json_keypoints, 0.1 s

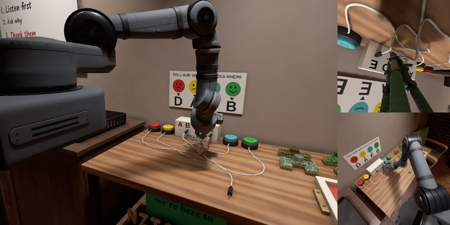R 673 -135 55, 72 23 -66, -70 26 -67, 15. Base. Camera -139 -351 356, 88 41 -24, 43 -90 2
{"arm": {"points": [586.9, -161.7, 134.1, 685.1, -139.0, 66.5, 660.9, -130.0, 43.4]}, "base": [0.0, 0.0, 0.000]}

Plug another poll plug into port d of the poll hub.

{"arm": {"points": [591.4, -161.7, 134.0, 684.4, -137.2, 61.6, 670.4, -132.0, 48.2]}}
